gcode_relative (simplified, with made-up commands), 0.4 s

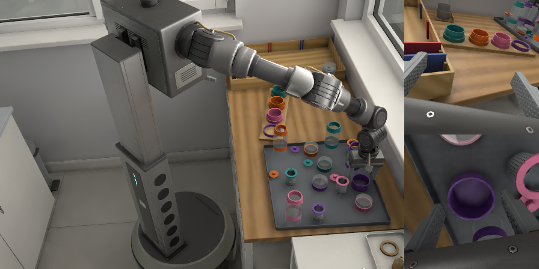R 386 -709 58, 0 0 -100, -72 69 0, 73. L 447 123 113, 38 -91 -17, -92 -39 0, 110. Base. Camera -691 -1180 1305, 45 59 -68, 74 -67 -9

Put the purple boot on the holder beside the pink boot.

T1 G91 G1 X0.2 Y0.0 Z-20.9
